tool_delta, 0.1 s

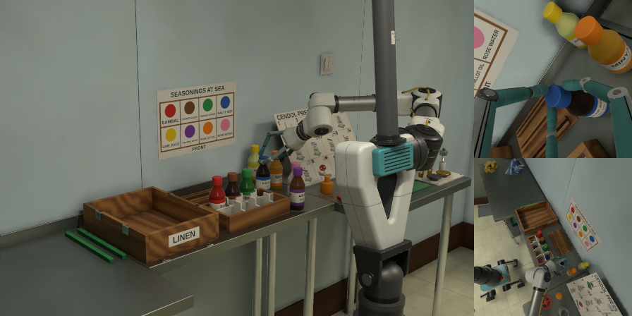R 99 587 2125, -61 57 55, 42 82 -38, 25, tips 0 -14 200, 20 9 201, -20 9 201. Base. Camera 1555, 0 27 96, 100 -1 0

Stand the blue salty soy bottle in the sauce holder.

R499479483500500500485t500500500i486497497m514496497
